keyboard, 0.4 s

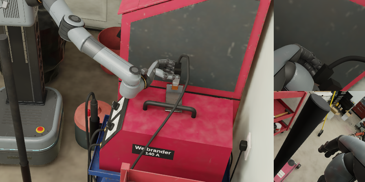R -479 1069 1289, 0 100 0, 1 0 -100, 96, tips 17 -13 122, 29 106 124, 6 107 125, -18 107 121. L 235 1212 1420, 99 12 7, 6 3 -100, 41, tips 16 -14 124, 26 -74 125, 6 -70 125, -14 -67 121. Camera 2215, 4 68 73, 100 -6 0

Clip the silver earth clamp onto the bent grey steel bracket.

L> z16 thumb 0 11 -1 index 1 -13 0 middle 0 -12 0 ring -1 -14 0
